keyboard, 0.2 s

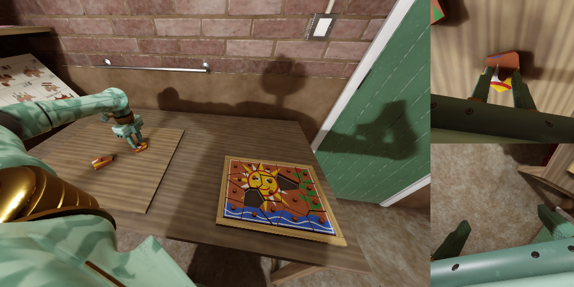R 467 282 -68, 0 100 1, -48 -1 88, 110. L -360 441 494, 1 100 0, 31 0 95, 32. Base. Head 37 42. Camera 1282, 0 67 74, 100 0 0

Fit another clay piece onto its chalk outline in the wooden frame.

L> x32
